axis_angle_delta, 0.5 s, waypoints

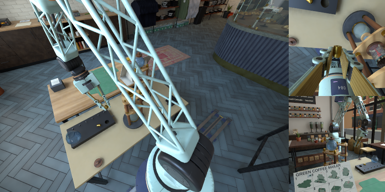R 564 110 1051, -38 -16 -91, 5 -99 16, 22. Base. Camera 43 162 1661, 53 -40 -75, -60 -80 0

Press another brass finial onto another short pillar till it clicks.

position: -2.7 -4.3 4.3; rotation: -0.27 0.84 0.47 35.4; gripper: 0.0
base: 0.0 0.0 0.0
